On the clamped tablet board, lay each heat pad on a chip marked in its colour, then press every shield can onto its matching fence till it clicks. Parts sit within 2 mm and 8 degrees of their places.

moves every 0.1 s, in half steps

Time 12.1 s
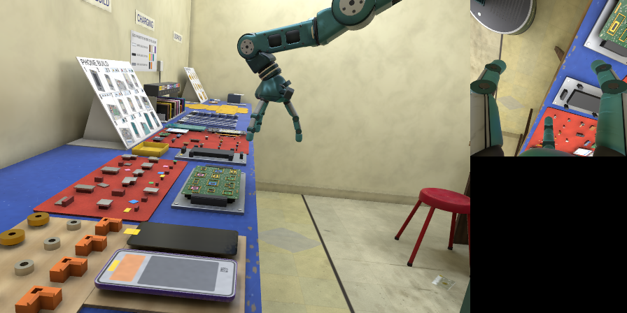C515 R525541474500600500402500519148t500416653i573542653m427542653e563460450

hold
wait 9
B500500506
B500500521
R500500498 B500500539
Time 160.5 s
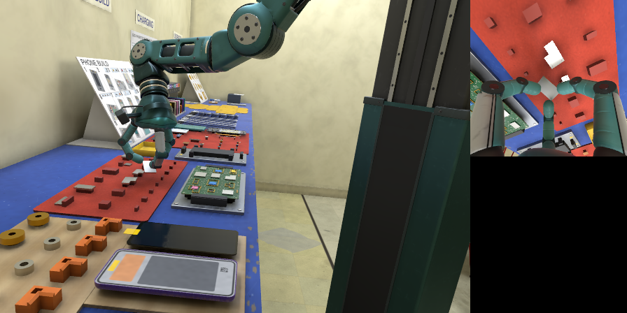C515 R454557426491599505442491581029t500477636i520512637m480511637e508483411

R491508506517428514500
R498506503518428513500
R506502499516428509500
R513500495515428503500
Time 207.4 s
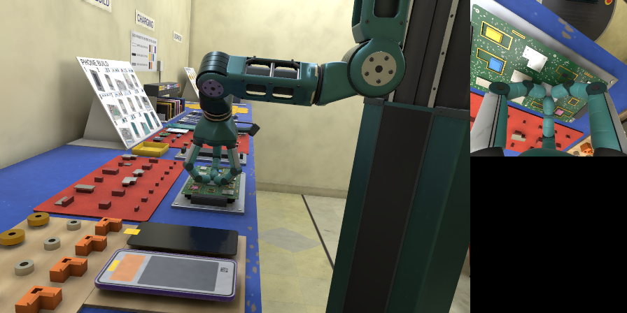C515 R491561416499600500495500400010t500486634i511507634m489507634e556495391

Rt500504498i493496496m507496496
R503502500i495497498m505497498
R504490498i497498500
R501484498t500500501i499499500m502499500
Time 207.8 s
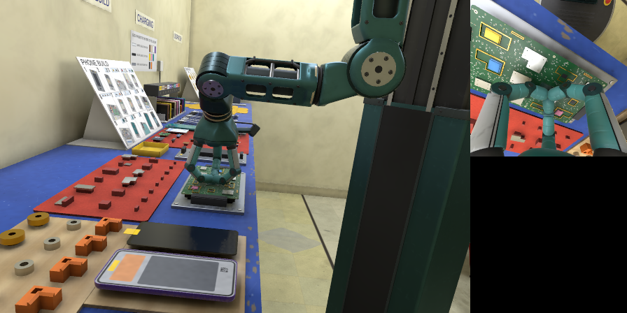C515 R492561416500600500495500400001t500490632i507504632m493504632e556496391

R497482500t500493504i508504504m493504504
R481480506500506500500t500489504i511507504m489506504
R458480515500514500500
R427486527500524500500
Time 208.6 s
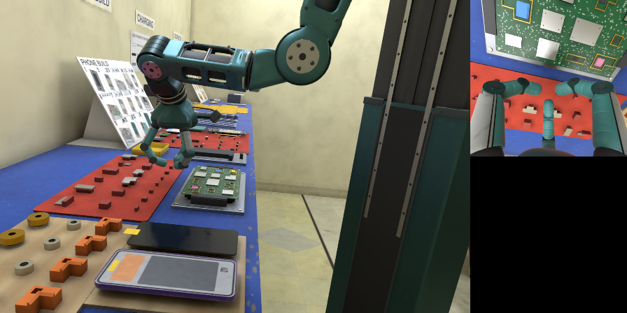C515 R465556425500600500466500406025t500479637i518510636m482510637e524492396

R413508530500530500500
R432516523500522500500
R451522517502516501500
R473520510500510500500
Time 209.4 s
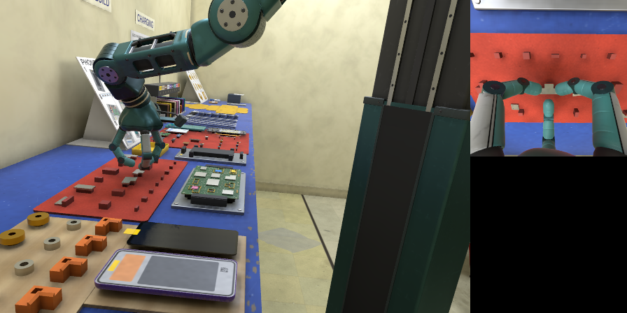C515 R448561431500600500448500415025t500479637i518510636m482510637e498479403

R498510499500502500500
R498520499
R498516499
R501508498
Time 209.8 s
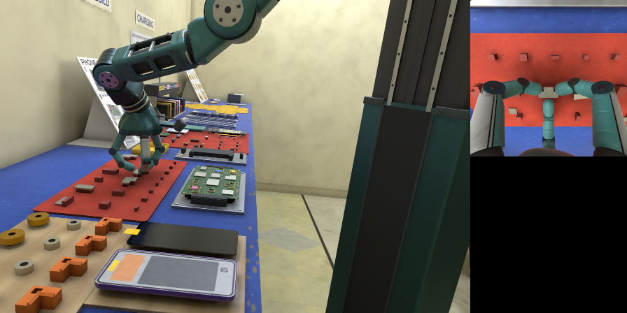C515 R447563431500600500447500415025t500479637i518510636m482510637e496477403

R500504500
hold
R500502500
hold
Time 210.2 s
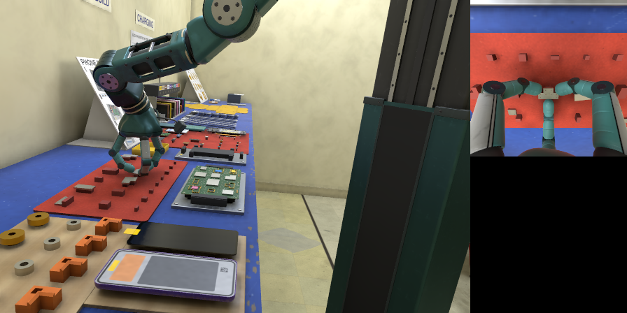C515 R448564431500600500447500415025t500479637i518510636m482510637e496476403

R500500500t500506500i496498500m505497500
hold
Rt500505500i496498500
Rt500500499i499500500m501500500
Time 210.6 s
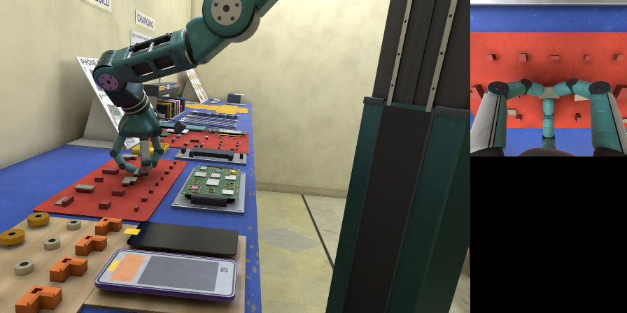C515 R447564431500600500447500415018t500483637i516509637m485509637e496476403

Rt500502498i497498498m503498498
Rt500503497i495497496m505497496
hold
hold
R500494500
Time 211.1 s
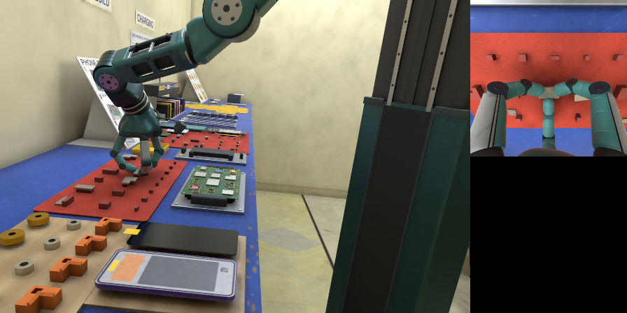C515 R448564431500600500447500415018t500483636i516509637m485508637e496477403

R503486500500502500500
R510480497500516500500
R518476495500530500500
R529472491500550500500
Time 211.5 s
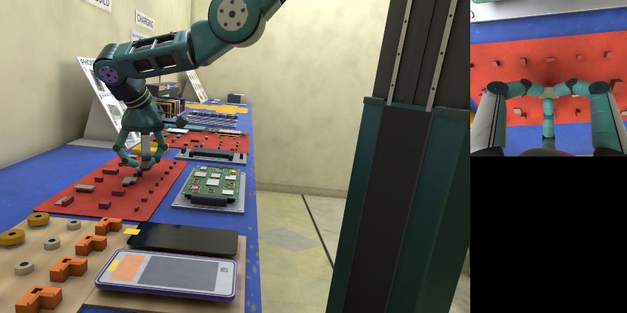C515 R449560430500600500438500422018t500483636i516509637m485508637e499479403

R535472488499566502500
R530484492500570507500
R519500497501570513500
R506508499499570519500
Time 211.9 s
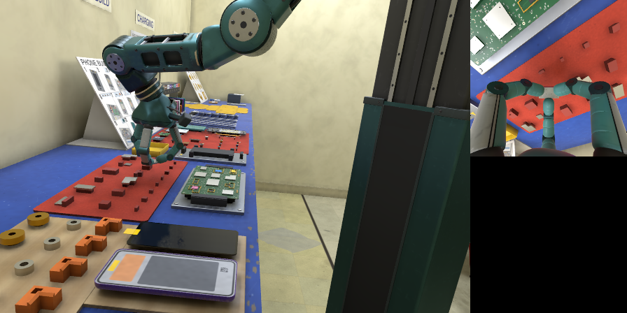C515 R455557428494600502407495463018t500483636i516509637m485508637e504482404

R498510503497568525500
R497508505497568525500
R505506503497570522500
R512502501493570520500
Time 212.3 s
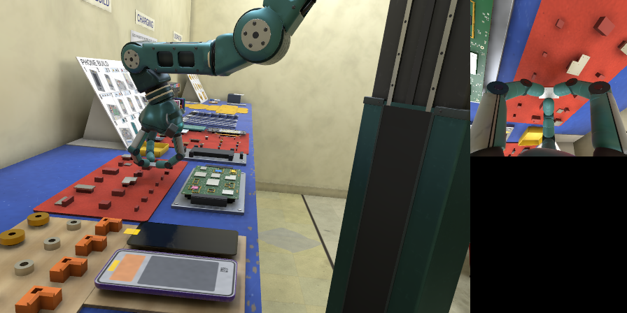C515 R455558429479597507404478514018t500483636i516509637m485508637e511486405

R518502498491570516500
R527500497488572511500
R533498494485572507500
R541498490485570504500
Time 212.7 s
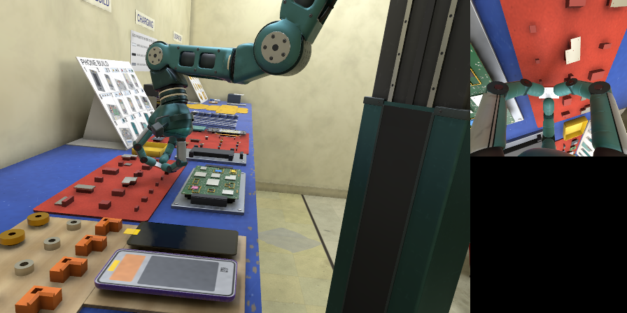C515 R460558428476596512427473564018t500483636i516509637m485508637e521490405

R552498485483570500500
R563496480481570496500
R573494476480570491500
R584494471480568486500
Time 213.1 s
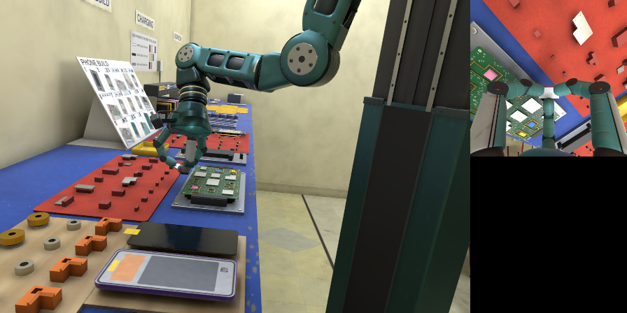C515 R474557424485598510471486595018t500483636i516509637m485508637e534494401

R589494467481566485500
R590496465483564483500
R582500467486562485500
R564506474491564491500
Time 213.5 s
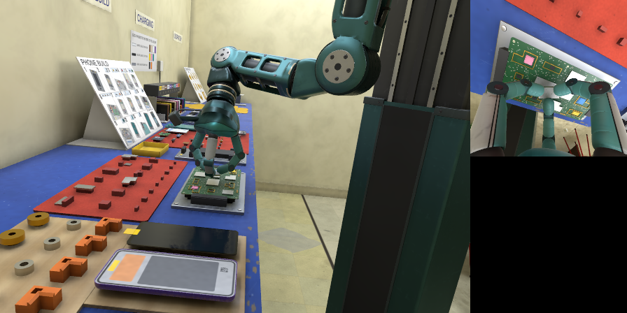C515 R493556416499600501518499598018t500483636i516509637m485508637e549496392

R546510483498562496500
R529508491501546498500
R515506496500528500500
R506502499500512500500
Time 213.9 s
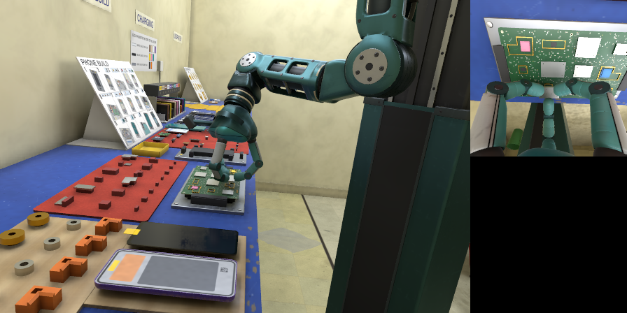C515 R501558414500600500552500586018t500483636i516509637m485508637e557495384

R502500501
hold
hold
R501508498502502501500
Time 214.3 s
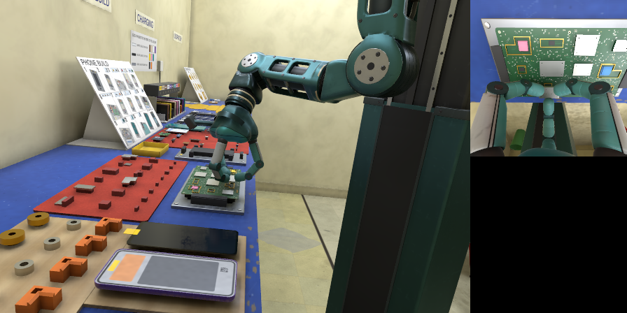C515 R501558414500600500553500585018t500483636i516509637m485508637e557495383

R501516498
R501514498t500503499i495496496m504497498
R498510499
R498506499
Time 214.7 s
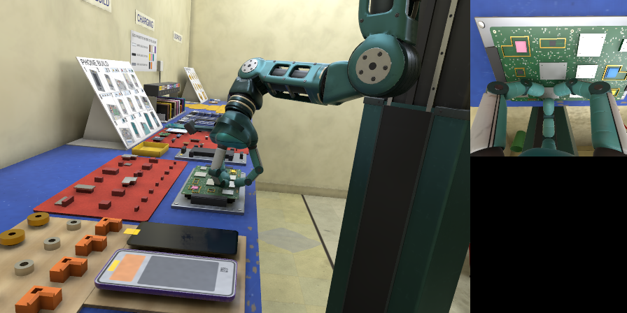C515 R501561414500600500554500584018t500483637i515509637m485508637e558495383

R500504500t500502499i496497497m503498498
Rt500501499i499499499m501499499
Rt500499500i501500500m499500500
Rt500498500i501501500m499501500
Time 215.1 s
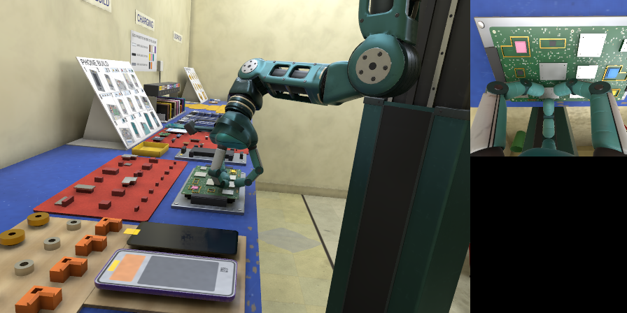C515 R501561414500600500554500584018t500483637i516509636m485509636e558495383

Rt500497500i502501500m498501500
Rt500497500i503502500m497501500
Ri502501500
hold
hold
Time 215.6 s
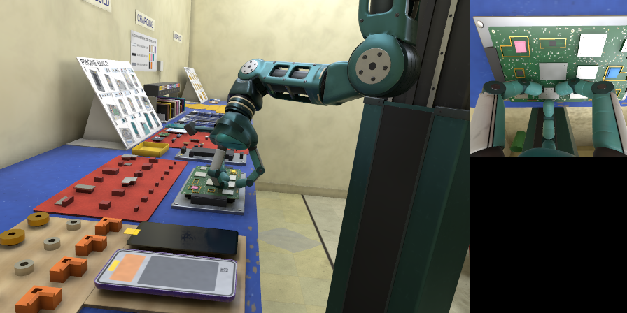C515 R501561414500600500554500584025t500479637i518511636m482510636e558495383

hold
R500494500
R500488500
R500488500
hold
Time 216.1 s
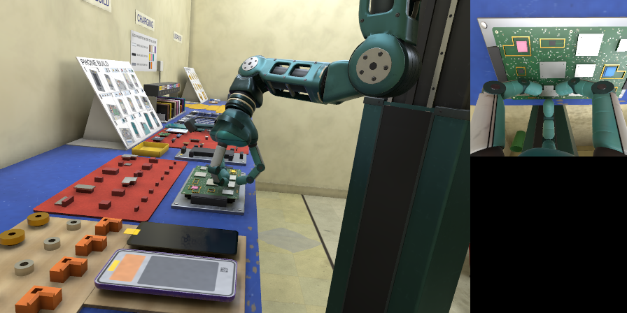C515 R501560414500600501553500584025t500479637i518511636m482510636e558495383

hold
Rt500504500i498499500m502499500
Rt500506500i496497500m504498500
hold
Rt500504500i496497500m504498500
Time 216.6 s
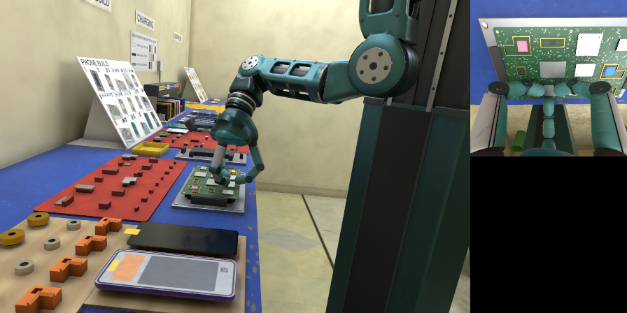C515 R501559414500600500554500584017t500484637i515509637m485509636e558495383

Rt500504500i496497500m504497500
Rt500504500i496497500m504498500
Rt500504500i495497500m504497500
Rt500504500i495497500m504497500
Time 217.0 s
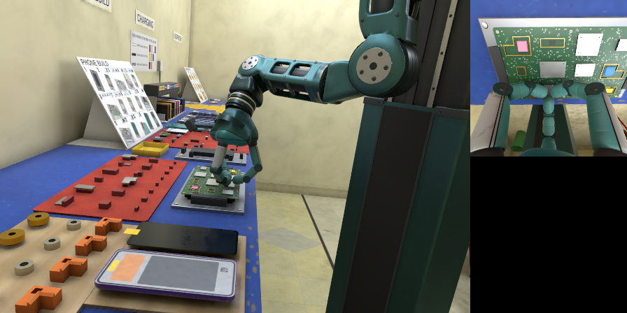C515 R501559414500600500554500584007t500489637i510506637m490506637e558495383

Rt500505500i495497500m504497500
Rt500505500i495497500m505497500
Rt500501499i499499499m501499499
R502500501t500503498i495497497m504498497
Rt500504497i495497496m505497496
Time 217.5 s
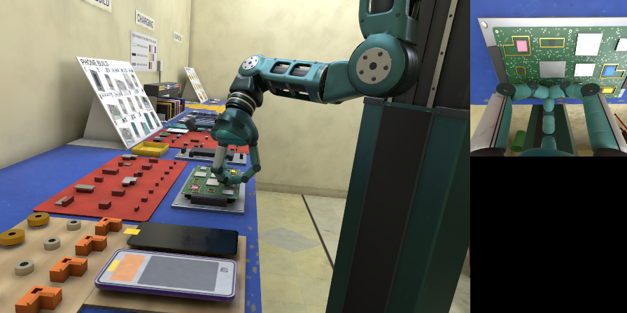C515 R501559414500600500554500584000t500492637i507504638m493504637e558495383

R502502501
Rm504498498
R500504500
R500506500
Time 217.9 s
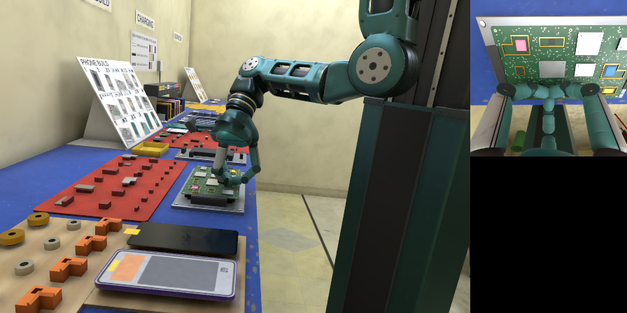C515 R501560414500600500554500584000t500492637i507504638m493504637e558495383

R500508500
R501514498t500505497i494496496m505497496
R501518498t500507495i491495493m508495494
R501522498498500499500t500508495i489494492m509495493
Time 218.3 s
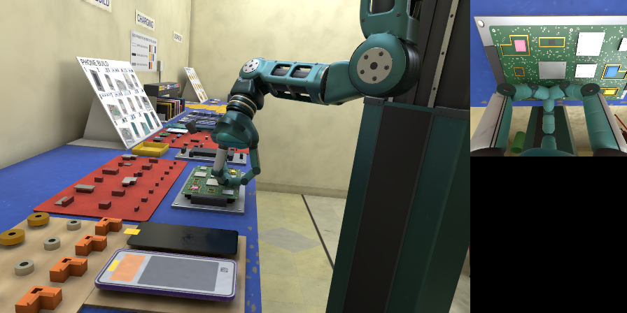C515 R501561414499600501554500584000t500493635i507504636m494504635e558495383

hold
R501518498
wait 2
R501508498
R501498498
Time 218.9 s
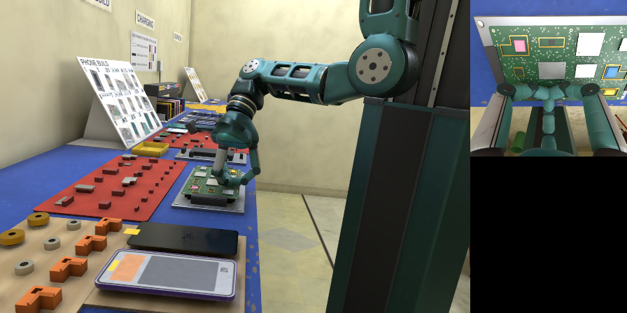C515 R501561414499600500554500584000t500493636i506504636m494504635e558495383

R501490498
R498484499
R482480495t500502497i496498496m504498496
R459480493t500492499i506503499m494503499
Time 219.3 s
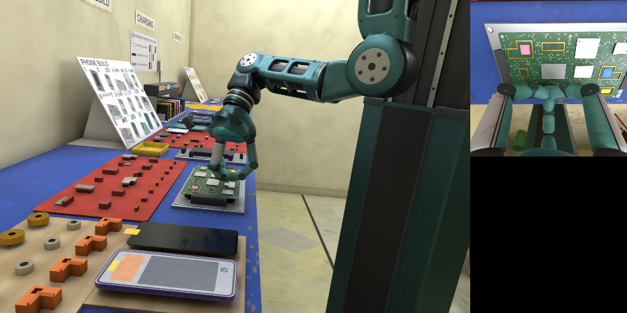C515 R498557413500600500554500584000t500493636i506504636m494504636e558495384

R428486488t500485501i512507500m488507500
R404492484t500486502i512507501m488507501
R392496480t500491501
R392500480
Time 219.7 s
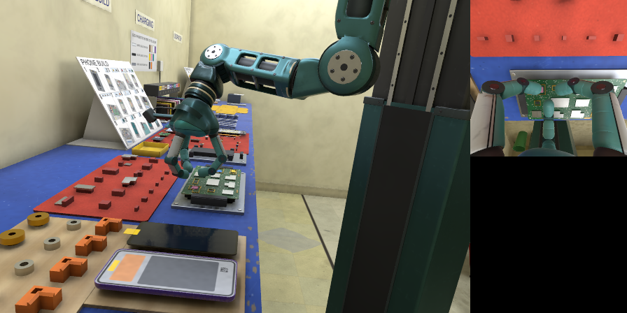C515 R478556409501600500553499585026t500478637i518511637m482511636e548496393

R392500480
R393498479
R392498480499498502500
R392500480
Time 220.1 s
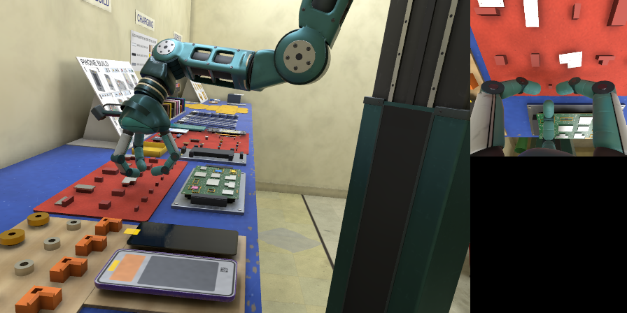C515 R454556405501600500553500585028t500477637i519511637m481511636e528493399

R393502481
R398506482
R417514486
R439522489
